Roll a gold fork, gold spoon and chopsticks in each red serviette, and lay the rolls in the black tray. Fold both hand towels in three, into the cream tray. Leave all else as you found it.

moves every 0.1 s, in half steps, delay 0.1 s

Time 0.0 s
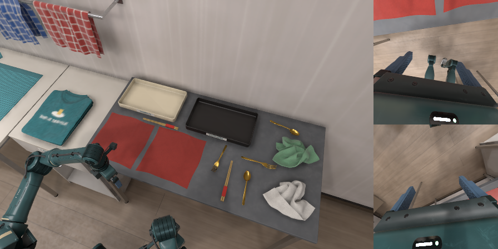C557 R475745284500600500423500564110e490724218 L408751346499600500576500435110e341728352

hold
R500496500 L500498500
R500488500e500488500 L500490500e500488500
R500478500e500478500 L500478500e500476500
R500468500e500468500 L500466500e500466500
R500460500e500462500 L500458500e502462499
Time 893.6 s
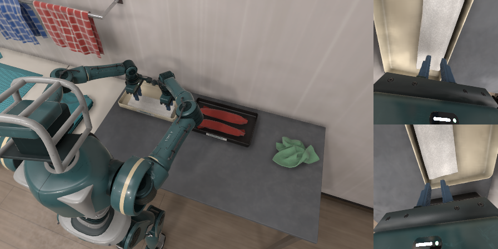C557 R466760447496600502532499595024e494684381 L423763465501600500467500406025e360687427

R552458445502500510500e572468442 L545474472
R549460444502500510500e566470438 L546478469
R545466446503500512500e561482435 L543486472
R538470444503500512500e557488431 L543494472
R535470441503500514500e552488426 L547498473500502500500
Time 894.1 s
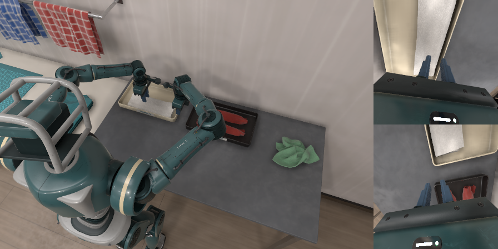C557 R480749432486599505533500595024e513677364 L435757458500600500467500406025e369682425

R531472436504500516500e551496417 L547502471500504500500
R531472430505500517500 L548502470500506500500
R527472427505500519500 L550502469500506500500
R525474426506500521503 L550502469500506500500
R524474424506500521500 L550502469500508500500
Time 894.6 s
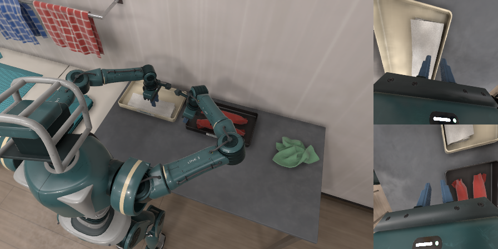C557 R488741414471595510533500595024e527677341 L448757449500600500463500407025e380684421

R522476425505500519500 L549502472500508500500
R519478428505500519500 L547502473500508500500
R517478433505500519500 L544502474502510499500
R516482436505500517500 L540504476502508499500
R514484443505500517503 L537502479500508500500
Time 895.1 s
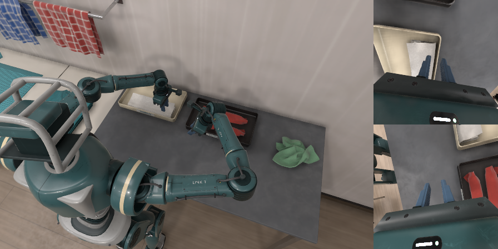C557 R494735394454587516533500594027e533682314 L461758442500600500456500410025e392687415

R514486454503500514500 L532502483500508500500
R511488463502500510500 L525502486500506500500
R505492479502500506500 L514500492
L504500499
hold
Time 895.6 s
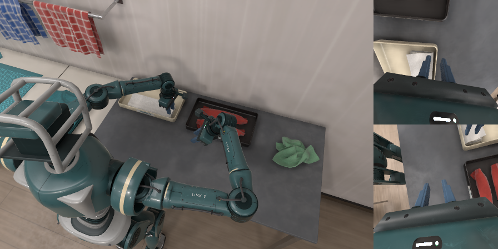C557 R497732384446582519533499594030e532686299 L468758438500600500452500413025e400690408

hold
hold
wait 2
B500498500
B499495500
B499492500
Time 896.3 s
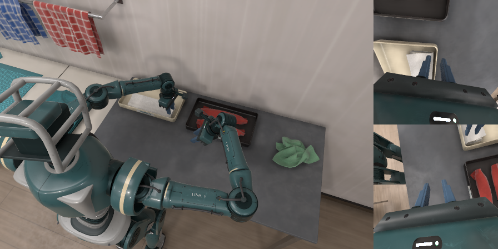C557 R497732385446582519533500594030e532686299 L468758438500600500452500413025e400690408

B499490500
B499488500
B499485500
B498483500
B498481501
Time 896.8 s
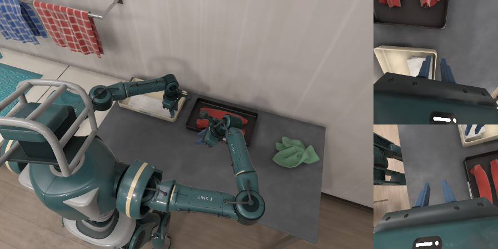C557 R503732382446582519533500594030e540686295 L474758435500600500452500413025e408690404

B498478501
B497476500
B497474500
B497473500
B497471500
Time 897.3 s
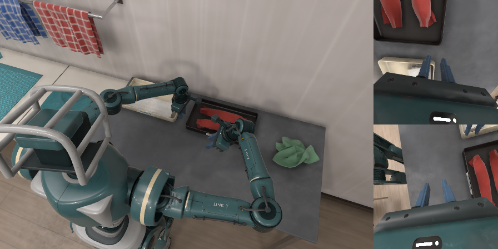C557 R514732377446582519533500594030e549686291 L484758431500600500452500412025e417690400

B497469500
B497468501
B496466501
B496464500
B496463500
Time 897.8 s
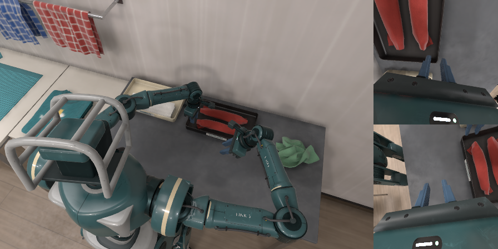C557 R529732370446582519533500595030e564686284 L500758423500600500452500412025e432690393

B496463501
B496462501
R500500500 B496462500
B496461500
B496460501
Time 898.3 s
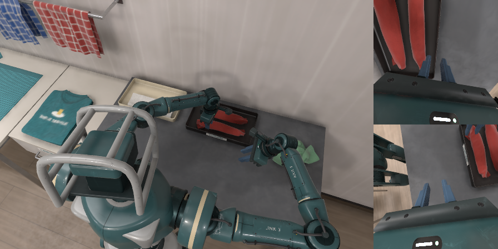C557 R548732361446582519533500595030e583686275 L518758415500600500452500412025e451690384

B496460501
B496460500
B496460500
B496461500
B495461501
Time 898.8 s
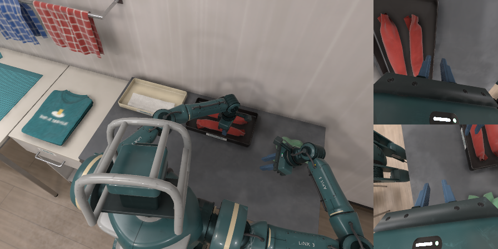C557 R568732352446582519532500595030e603686266 L538758405500600500452500412025e471690375

B495462501
B496463500
B497464500
B496464501
B496465501
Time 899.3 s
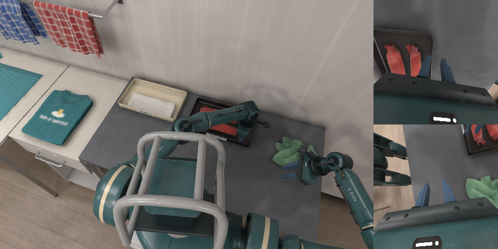C557 R588732342446582519532500595030e626686256 L559758396500600500452500412025e493690364

B497467500
B497468500
B497470500
B497472500
B497474500
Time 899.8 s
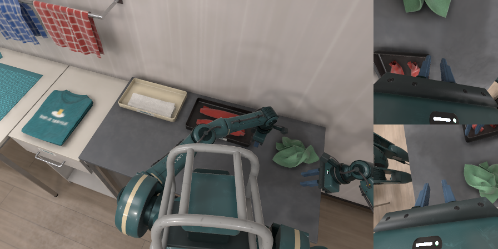C557 R603732336446582519532500595030e639686250 L573758389500600500452500412025e506690358

B497476501
B497478501
B498480500
B498482500
B499484500
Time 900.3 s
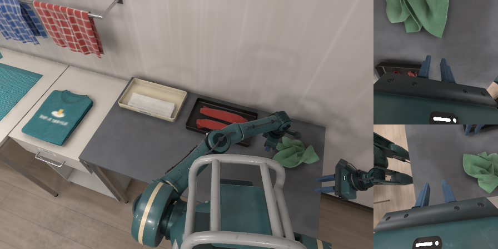C557 R615732330446582519532500595030e651686245 L585758384500600500452500412025e517690353

B499487500
B499489500
B499492500
B499494500
hold
